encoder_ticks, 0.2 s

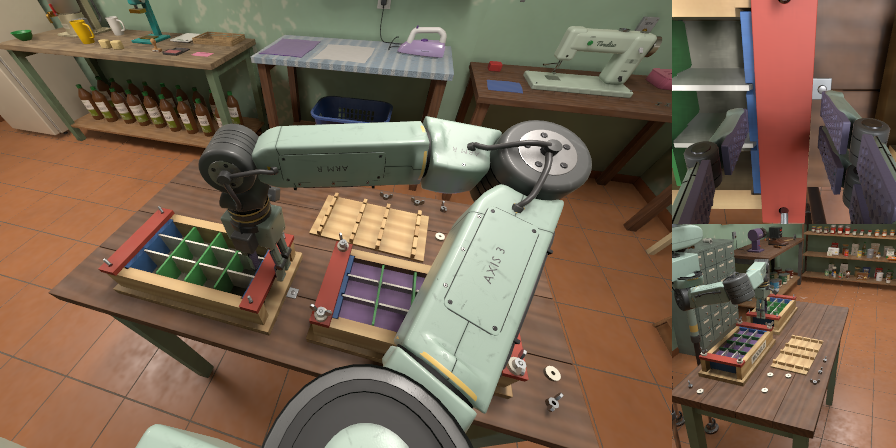R joints 27 107 -78 131 -69 87 104, 486 231 102, 0 0 -100, 1 -100 0, 50. Torso joints 618. Base. Camera 232 21 546, 65 18 -74, 27 -96 0
2360,3269,1162,3536,1258,3042,3237,50,618,0,0,2048

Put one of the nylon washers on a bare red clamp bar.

2384,3280,1202,3527,1292,3067,3209,50,618,0,0,2048
